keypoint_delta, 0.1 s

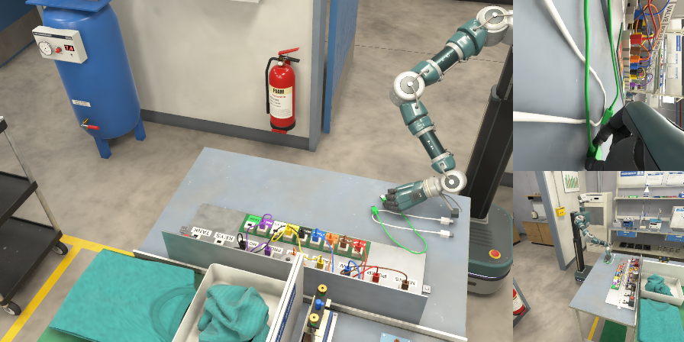R 379 1191 1106, -45 64 62, -81 0 -59, 6, tips 15 32 125, 16 61 126, 7 44 67, -10 41 60, -21 40 54. Base. Camera 2003, -4 68 73, 100 5 0

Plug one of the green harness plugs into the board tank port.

R499502501497499498506499505t502510497i501493498m500500500r500500500l500500500 B500500500
